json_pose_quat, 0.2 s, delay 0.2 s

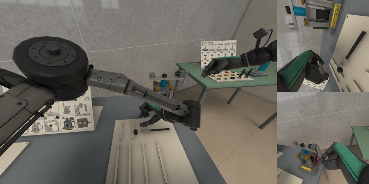R 672 -274 1006, -13 69 -71, 98 19 1, 0, tips 8 47 122, 17 48 124, 6 45 63, -10 43 56, -22 42 50. L 480 32 858, -12 72 -68, -99 -17 0, 19, tips 15 -23 124, 15 -70 126, 7 -44 74, -10 -40 66, -22 -39 59. Base. Head 6 21. Camera 203 10 1209, 81 10 -57, 10 -99 -3
{"right": {"position": [0.672, -0.274, 1.006], "rotation": [0.290, -0.586, -0.716, -0.247], "gripper": 0.000, "thumb": [0.008, 0.047, 0.122], "index": [0.017, 0.048, 0.124], "middle": [0.006, 0.045, 0.063], "ring": [-0.010, 0.043, 0.056], "little": [-0.022, 0.042, 0.050]}, "left": {"position": [0.480, 0.032, 0.858], "rotation": [0.257, -0.700, 0.593, 0.305], "gripper": 0.019, "thumb": [0.015, -0.023, 0.124], "index": [0.015, -0.070, 0.126], "middle": [0.007, -0.044, 0.074], "ring": [-0.010, -0.040, 0.066], "little": [-0.022, -0.039, 0.059]}, "base": [0.000, 0.000, 0.000], "head": [0.107, 0.362]}

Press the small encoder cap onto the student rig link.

{"right": {"position": [0.673, -0.274, 1.006], "thumb": [0.016, 0.056, 0.120], "index": [0.018, 0.041, 0.121]}, "left": {"position": [0.471, 0.043, 0.836], "rotation": [0.269, -0.693, 0.584, 0.326], "gripper": 0.018, "thumb": [0.015, -0.024, 0.124], "little": [-0.022, -0.039, 0.058]}}
